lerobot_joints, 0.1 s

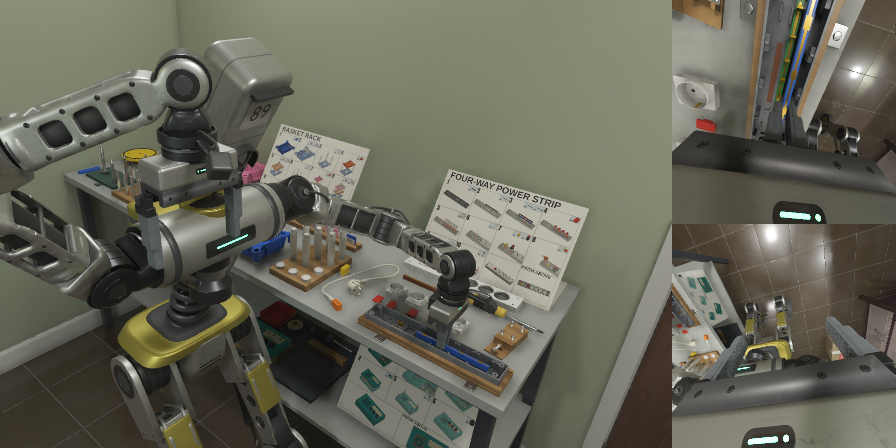R joints 164 40 -115 96 -33 111 -125, 282 -192 471, 0 0 -100, 0 -100 0, 110. L joints 35 59 -33 102 67 -101 30, 417 356 47, 0 0 -100, 4 -100 0, 6. Torso joints 377. Base. Camera 775 -522 793, -55 70 -45, 77 64 5
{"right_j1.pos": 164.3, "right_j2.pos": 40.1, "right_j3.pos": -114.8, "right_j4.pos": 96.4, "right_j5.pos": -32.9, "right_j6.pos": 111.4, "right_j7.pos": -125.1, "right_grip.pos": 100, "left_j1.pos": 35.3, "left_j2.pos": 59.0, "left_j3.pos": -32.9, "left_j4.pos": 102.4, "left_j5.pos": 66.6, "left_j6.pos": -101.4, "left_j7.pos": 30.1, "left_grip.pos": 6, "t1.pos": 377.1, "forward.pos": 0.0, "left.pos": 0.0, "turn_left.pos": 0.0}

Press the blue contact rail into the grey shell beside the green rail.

{"right_j1.pos": 164.3, "right_j2.pos": 40.1, "right_j3.pos": -114.8, "right_j4.pos": 96.4, "right_j5.pos": -32.9, "right_j6.pos": 111.4, "right_j7.pos": -125.1, "right_grip.pos": 100, "left_j1.pos": 34.8, "left_j2.pos": 58.8, "left_j3.pos": -33.1, "left_j4.pos": 102.2, "left_j5.pos": 66.2, "left_j6.pos": -100.7, "left_j7.pos": 30.0, "left_grip.pos": 0, "t1.pos": 377.1, "forward.pos": 0.2, "left.pos": 0.0, "turn_left.pos": 0.0}
